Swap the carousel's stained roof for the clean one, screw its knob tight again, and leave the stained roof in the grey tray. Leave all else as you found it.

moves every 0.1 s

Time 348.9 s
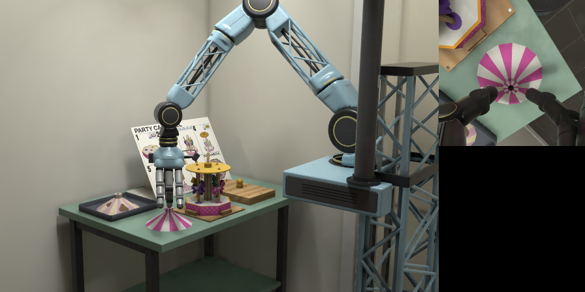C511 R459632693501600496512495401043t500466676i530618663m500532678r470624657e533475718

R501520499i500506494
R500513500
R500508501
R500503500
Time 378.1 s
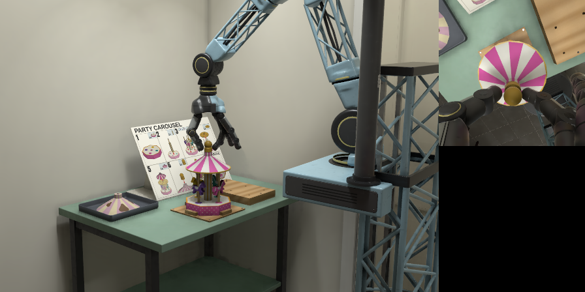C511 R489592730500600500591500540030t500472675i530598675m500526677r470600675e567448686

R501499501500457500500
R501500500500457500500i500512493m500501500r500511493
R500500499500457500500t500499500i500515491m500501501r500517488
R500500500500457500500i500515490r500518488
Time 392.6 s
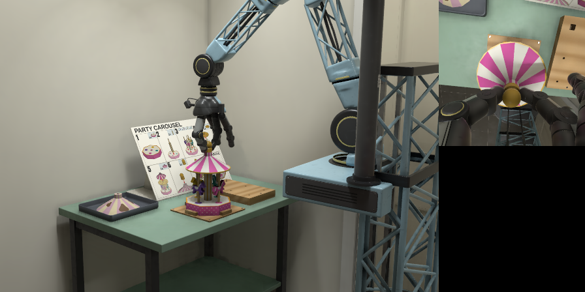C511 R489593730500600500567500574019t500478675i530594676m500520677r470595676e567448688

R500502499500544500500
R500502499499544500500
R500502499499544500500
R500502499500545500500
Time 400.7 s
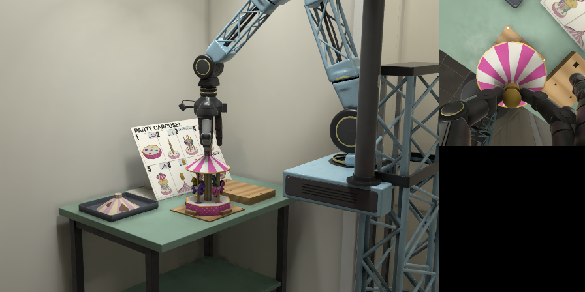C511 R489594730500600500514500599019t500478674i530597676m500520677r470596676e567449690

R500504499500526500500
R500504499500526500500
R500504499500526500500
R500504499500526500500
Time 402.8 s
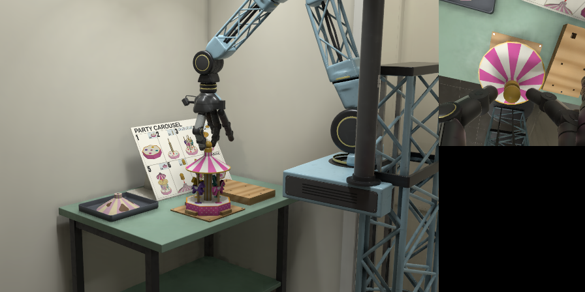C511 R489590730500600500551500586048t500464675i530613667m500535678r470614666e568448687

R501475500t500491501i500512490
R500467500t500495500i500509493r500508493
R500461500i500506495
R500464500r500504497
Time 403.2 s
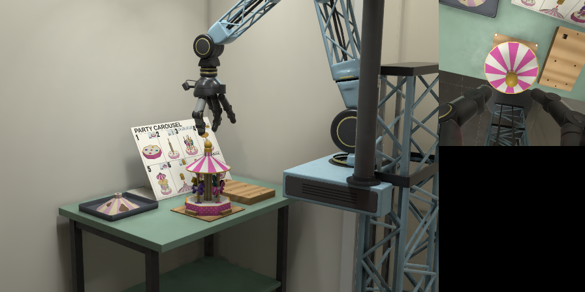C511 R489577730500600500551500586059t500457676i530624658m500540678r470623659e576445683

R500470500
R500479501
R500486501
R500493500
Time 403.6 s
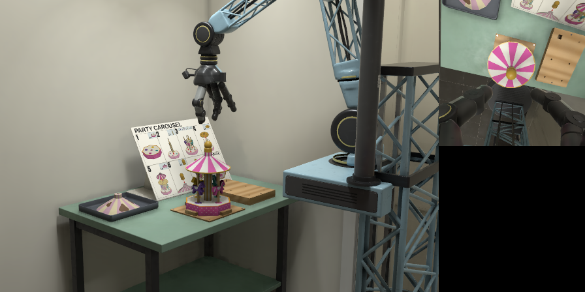C511 R489567730500600500551500586060t500457676i530624657m500540678r470625657e580444681

hold
hold
hold
hold
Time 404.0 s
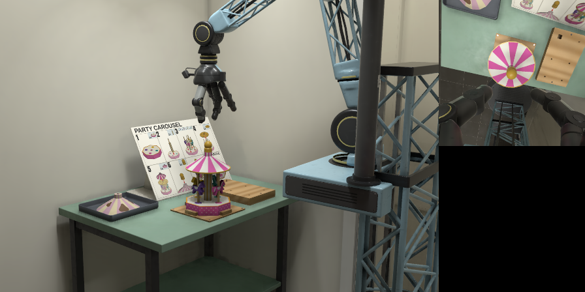C511 R489567730500600500551500586060t500457676i530624657m500540678r470625657e580444681

hold
hold
hold
hold
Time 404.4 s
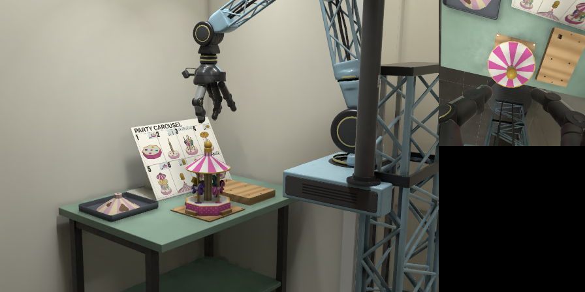C511 R489567730500600500551500586060t500457676i530624657m500540678r470625657e580444681

hold
hold
hold
hold
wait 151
done
